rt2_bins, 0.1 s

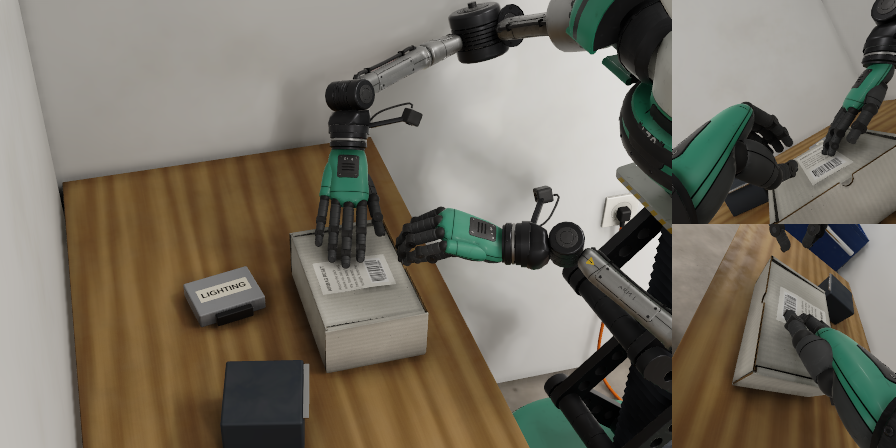R 502 -207 72, 0 0 -100, 39 92 0, 29, tips 55 104 74, 27 143 97, 4 153 102, -18 145 98, -40 123 85. L 475 -34 157, 60 -44 -67, -65 21 -73, 18, tips 15 -30 124, 21 -63 125, 4 -63 125, -13 -64 121, -27 -66 110. Base. Camera 969 1063 1133, -25 -75 -61, -94 33 -1

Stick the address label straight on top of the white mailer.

0 128 128 134 128 128 128 221 128 128 128 128 128 128 128 128 128 128 128 128 128 128 128 128 130 129 128 128 128 164 128 133 128 128 124 128 128 123 128 128 123 128 128 124 128 128 128 128
